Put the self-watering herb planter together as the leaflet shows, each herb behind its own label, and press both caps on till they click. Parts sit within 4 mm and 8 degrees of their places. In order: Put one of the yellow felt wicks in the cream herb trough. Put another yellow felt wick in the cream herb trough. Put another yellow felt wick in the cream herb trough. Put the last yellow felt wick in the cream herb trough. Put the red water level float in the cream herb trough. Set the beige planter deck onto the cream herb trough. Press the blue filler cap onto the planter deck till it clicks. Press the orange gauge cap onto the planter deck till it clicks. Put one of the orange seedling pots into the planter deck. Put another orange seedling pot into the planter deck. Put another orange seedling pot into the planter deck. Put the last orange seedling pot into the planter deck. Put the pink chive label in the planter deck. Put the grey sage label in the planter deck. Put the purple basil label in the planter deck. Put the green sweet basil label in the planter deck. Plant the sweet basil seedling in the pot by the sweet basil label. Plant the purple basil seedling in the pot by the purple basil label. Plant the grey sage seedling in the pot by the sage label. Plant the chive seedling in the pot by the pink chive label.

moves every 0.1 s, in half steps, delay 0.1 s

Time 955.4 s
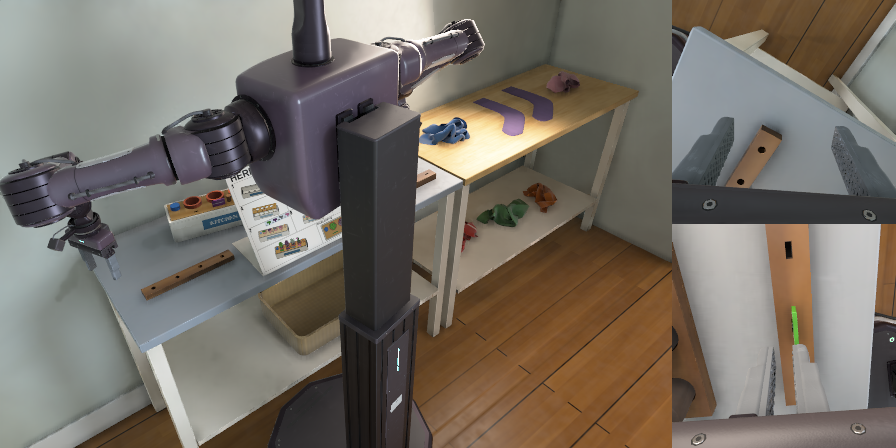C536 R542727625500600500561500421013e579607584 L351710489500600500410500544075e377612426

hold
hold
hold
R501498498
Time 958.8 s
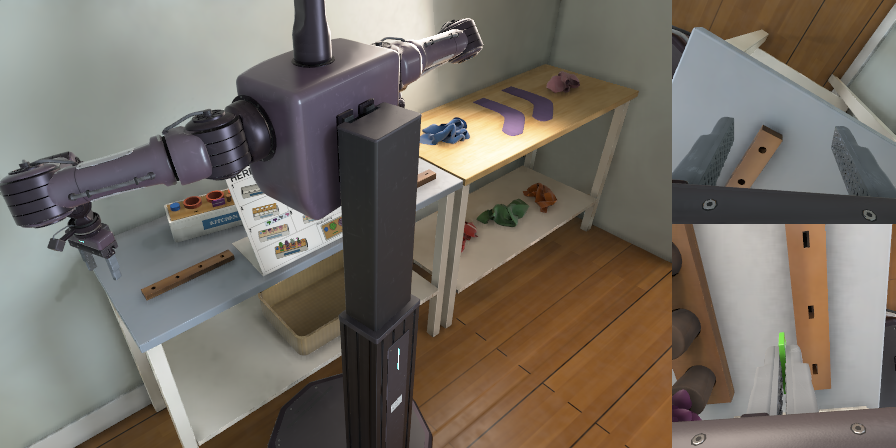C536 R535720629499600501558501419003e578607585 L351710489500600500410500544075e377612426

R409428549499514497500
R401446548500516500500
R393468541500516500500
R385488526500516500500
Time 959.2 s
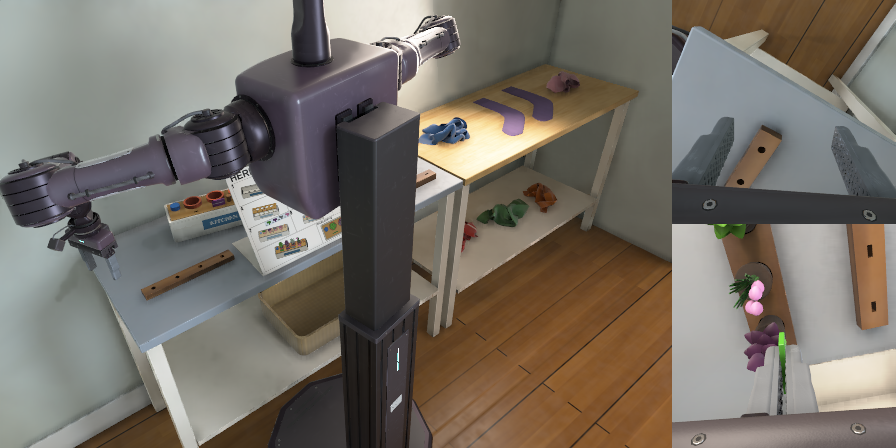C536 R513707641500600500549500413003e566606594 L351710489500600500410500544075e377612426

R377500511502516501500
R377510496502516501500
R379512488500516500500
R393510486500514500500e404508520
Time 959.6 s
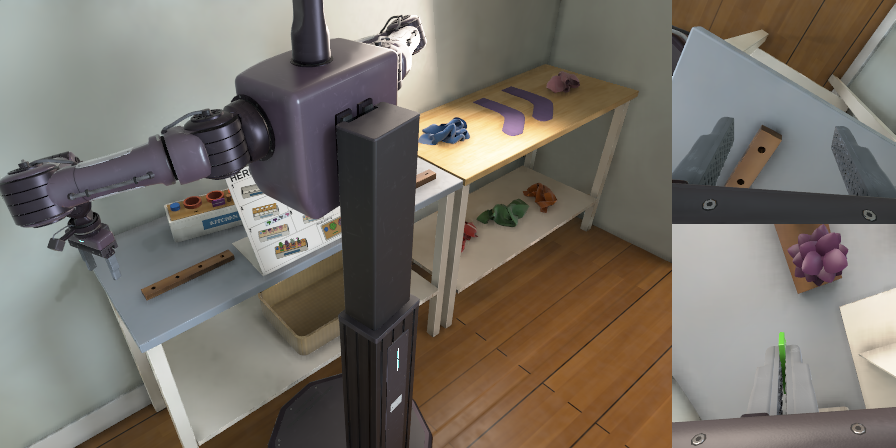C536 R487708643500600500537500407003e546608605 L351710489500600500410500544075e377612426

R410508489502512501500
R433504492502508501500
R457504492500504500500
R479502497
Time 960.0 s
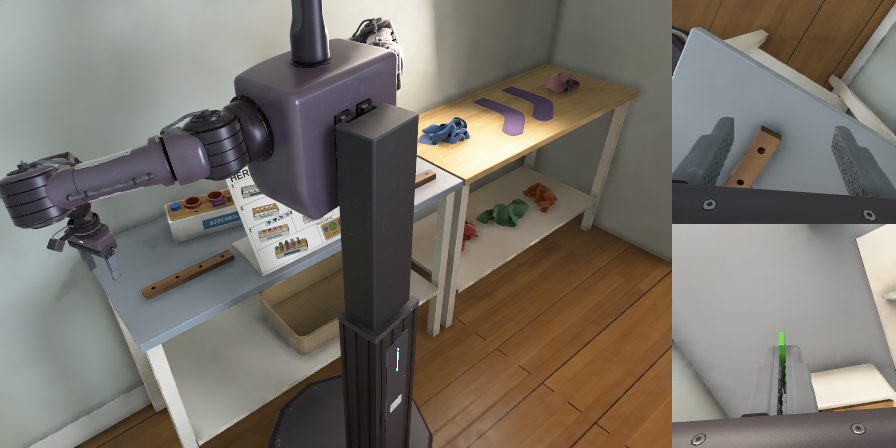C536 R468710641501600500530500405003e528610608 L351710489500600500410500544075e377612425

hold
R503498499
hold
B500500501
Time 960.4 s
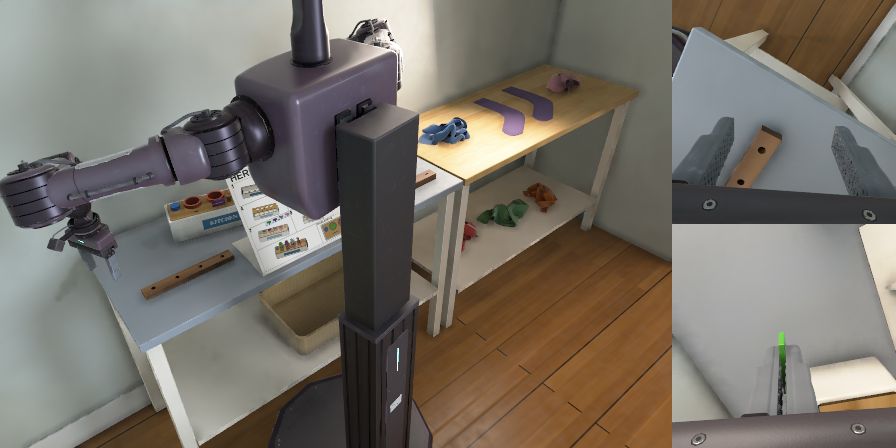C536 R466710641500600500530500404003e525610608 L351710489500600500410500544075e377612425

B500500510
B500500525
B500501541
B500501554
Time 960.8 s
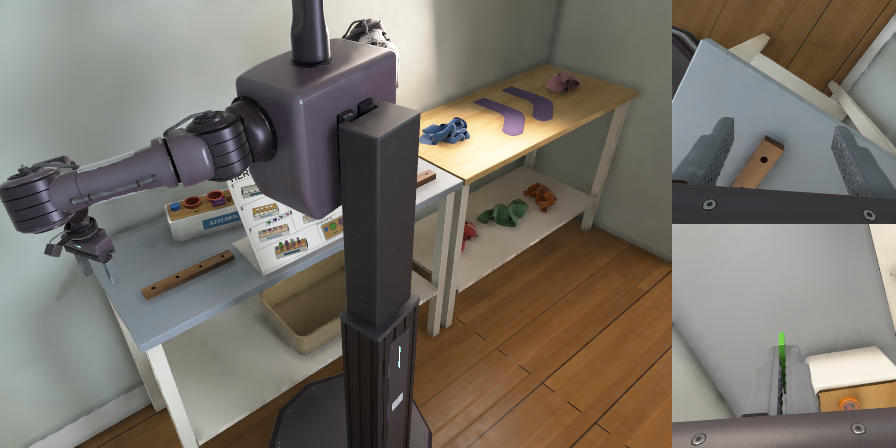C536 R458710640500600500535500406003e521610609 L351710482500600500408500539075e379612421

B500501562
B500501565
B499501562
B499500554
